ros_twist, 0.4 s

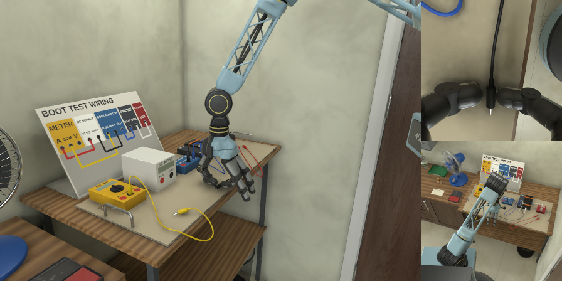R 635 -223 14, -3 0 -100, -96 28 3, 13, tips 0 -22 159, 30 99 174, 0 14 158, -30 107 170. Base. Camera 449 605 452, 24 -92 -32, -97 -26 0

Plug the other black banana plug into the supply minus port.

twist: {linear: {x: 0.003, y: 0.000, z: -0.003}, angular: {x: 0.00, y: 0.00, z: 0.00}}
gripper: {position: 0.018}
thumb: {thumb_x: 0.000, thumb_y: 0.006, thumb_z: -0.002}
index: {index_x: 0.000, index_y: 0.034, index_z: -0.023}
middle: {middle_x: 0.000, middle_y: 0.001, middle_z: 0.003}
ring: {ring_x: 0.000, ring_y: 0.023, ring_z: -0.017}
cmd_vel: {linear: {x: 0.000, y: 0.000}, angular: {z: 0.000}}
